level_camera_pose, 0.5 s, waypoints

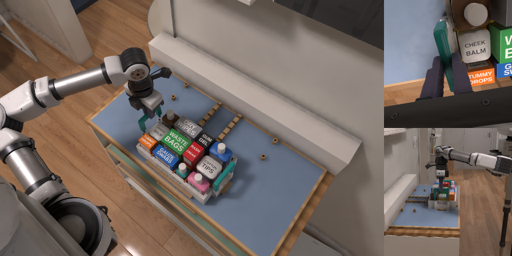R -157 755 502, 0 100 1, 78 1 -63, 13. Base. Camera 908, -2 86 51, 100 3 0
R461689376500600501578501437013 B500500500

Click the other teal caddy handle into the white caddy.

R460690375500600501578500437000
